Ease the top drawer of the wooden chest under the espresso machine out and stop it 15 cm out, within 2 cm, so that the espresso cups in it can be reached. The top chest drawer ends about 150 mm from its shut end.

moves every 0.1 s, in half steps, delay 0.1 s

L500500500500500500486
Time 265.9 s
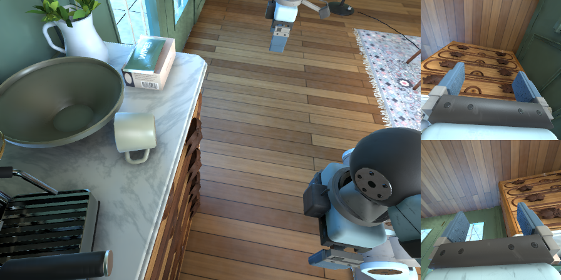C552 R555595417500600500483500401094e638561473 L548591278500600500483500401094e604557196

L498502502498502502500
L495506507497506506500
L491512517492512511500
L485518524486520518500
L479524537483524523500
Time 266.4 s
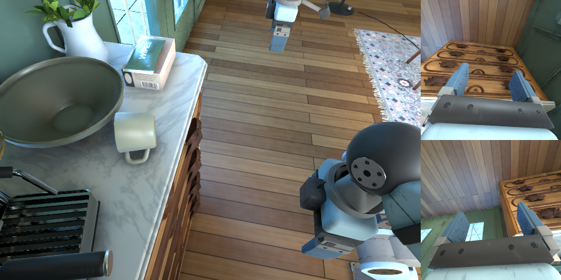C552 R555595417500600500483500401094e638561473 L547593281494600495476494403080e603558198

L475532546483524523500
L476536552484524521500
L475536554485524524500
L475536554485524524500
L477538555483524523500
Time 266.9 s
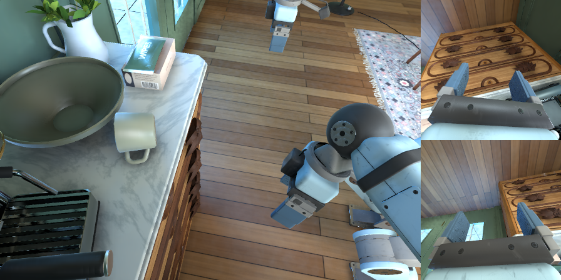C552 R555595417500600500483500401094e638561473 L539603296467593484457470415080e595561211

L477538555483524523500e477504548
L477536557483526523500
L475534554484526521500
L477536555484524521500
L477536555485524524500
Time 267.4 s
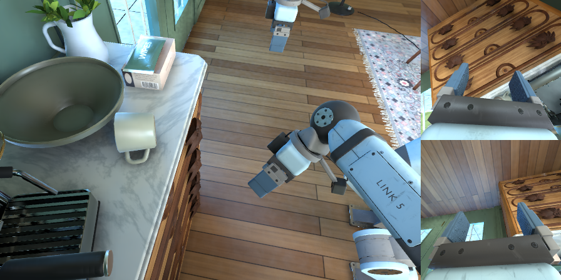C552 R555595417500600500483500401094e638561473 L534612310446582481448449431080e590562223

L477536557485524524500
L475534556483524523500
L475534556483526523500e488508555
L475534556486524522500e490508553
L473534556486524522500e492510555
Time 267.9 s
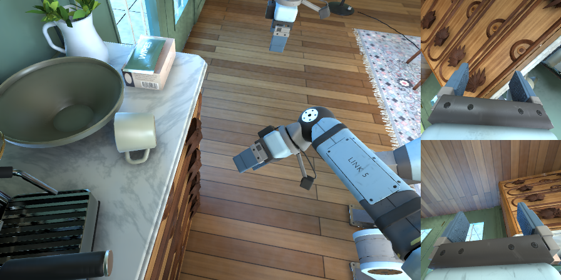C552 R555595417500600500483500401094e638561473 L527622326425564485448428454080e587566238

L471534556483526523500
L469532555483524523500
L469532555484524521500
L468530553484524521500
L464526548485524524500
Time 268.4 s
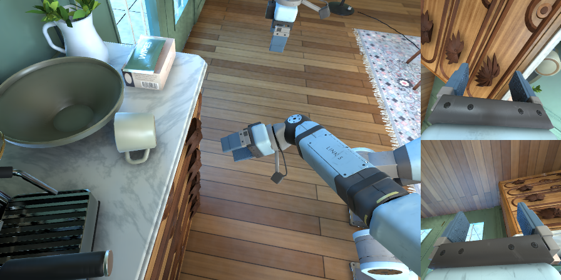C552 R555595417500600500483500401094e638561473 L519631342411544496457412478080e585570254

L461522545485526524500e502508551
L456518538484526521500
L452510529484524521500
L450506519488520518500
L449502513491512513500
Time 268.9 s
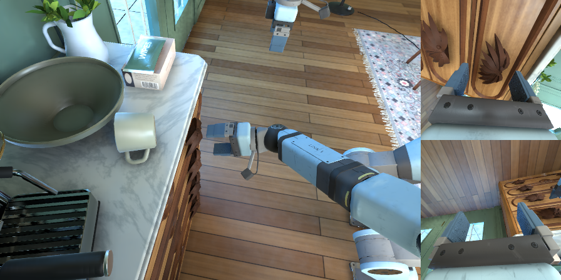C552 R555595417500600500483500401094e638561473 L507636353404524513475403500080e587573268

L454500506495506505500
L460500505e503500527
L467500502502500500500
L479498502
L490500498
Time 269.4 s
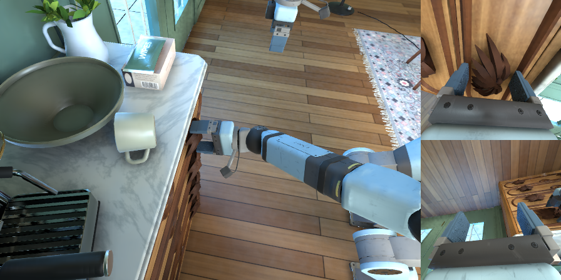C552 R555595417500600500483500401094e638561473 L496636355404521517480402504080e588575276

L496500499
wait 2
L500500500500500500460
L500500500500500500460
L500500500500500500460
L500500500500500500460
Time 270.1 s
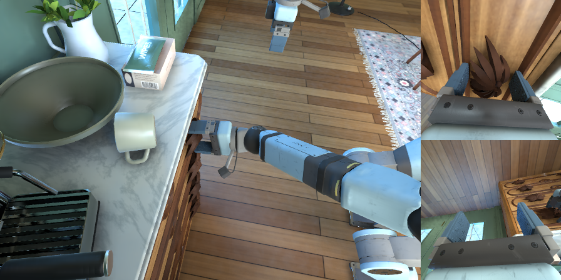C552 R555595417500600500483500401094e638561473 L495636355404521517480402503074e588575277

L500500500500500500460
L500500500500500500490
L500500500500500500490
L504506501500500500490
L508516500
L519520497
L531520496
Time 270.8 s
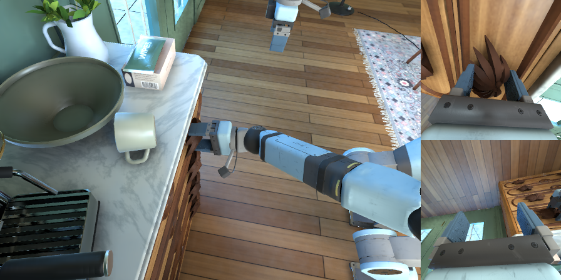C552 R555595417500600500483500401094e638561473 L495636355404520517480402503060e589575277

L548522493
L561522491e495498464
L565522490e494496466
L565522490
L565522492
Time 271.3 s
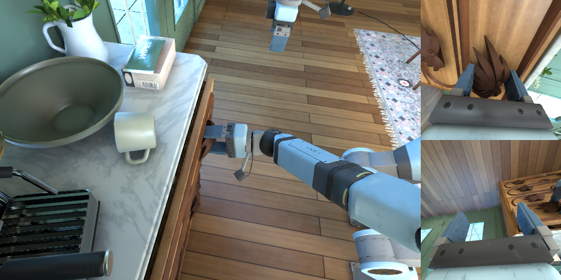C552 R555595417500600500483500401094e638561473 L507636353403519517481402504060e587573270

L565522492
L565522490
L565522490e500502478
L565522490
L567522490
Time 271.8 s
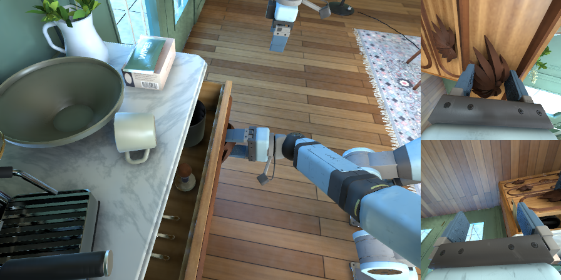C552 R555595417500600500483500401094e638561473 L521636351403519517481402504060e586573262

L561522491
L552522494
L540518495
L531514496
L523510498
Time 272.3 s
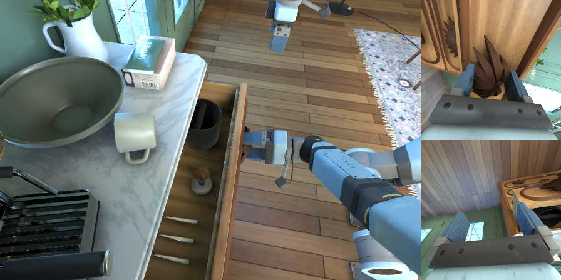C552 R555595417500600500483500401094e638561473 L532636349403519517481402504060e586573257

L516504499
L513502498
hold
hold
L512502500499498496520
Le499496504
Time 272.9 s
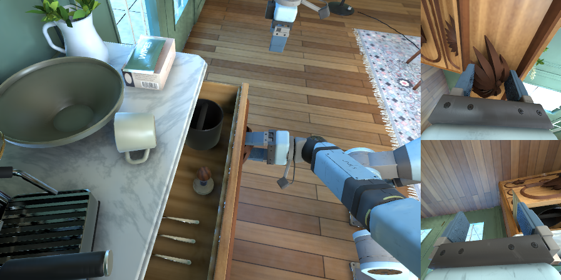C552 R555595417500600500483500401094e638561473 L533636349404520518481402504060e586573256

L512502500500500498500
hold
hold
hold
L500500498500498500514
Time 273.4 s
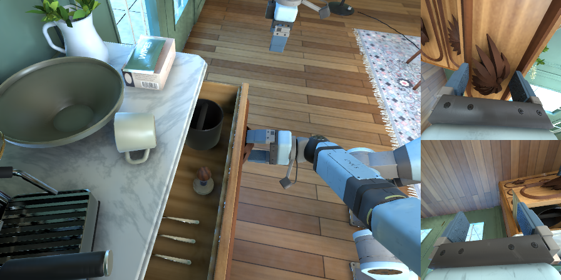C552 R555595417500600500483500401094e638561473 L534636349404521518479402503080e586573256

L513500496
L529500495
L552500492e500500488
L573500489e501500486
L581500489
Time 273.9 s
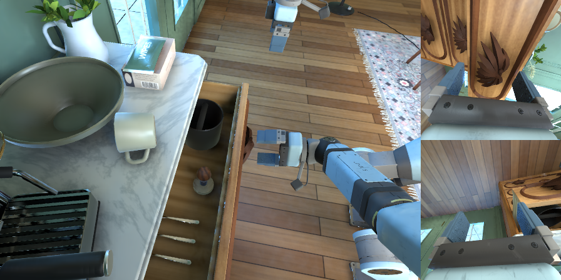C552 R555595417500600500483500401094e638561473 L543636347404521517479402503094e586573255

L578502488
L555502490
L532500494
L515500499
Le497494504
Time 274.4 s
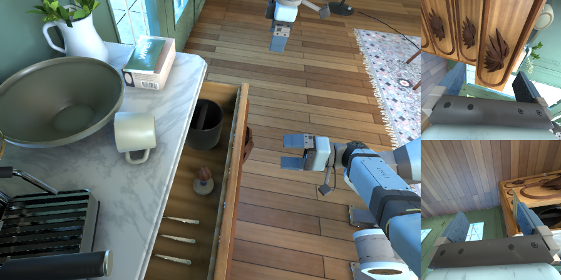C552 R555595417500600500483500401094e638561473 L559636344404521517479402503094e588576251

hold
hold
hold
hold
hold
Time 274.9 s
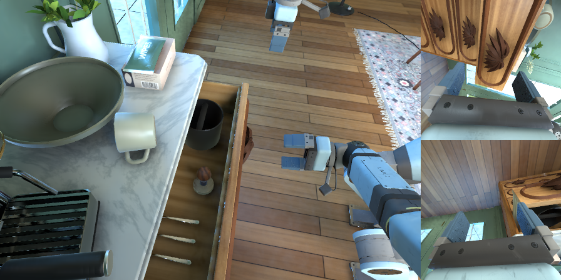C552 R555595417500600500483500401094e638561473 L559636344404521517480402503094e587576252

hold
hold
hold
hold
hold
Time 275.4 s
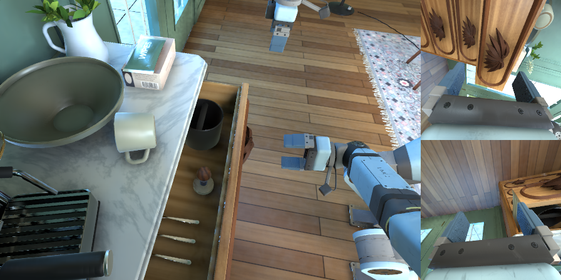C552 R555595417500600500483500401094e638561473 L559636344404521517479402503094e587576252

done
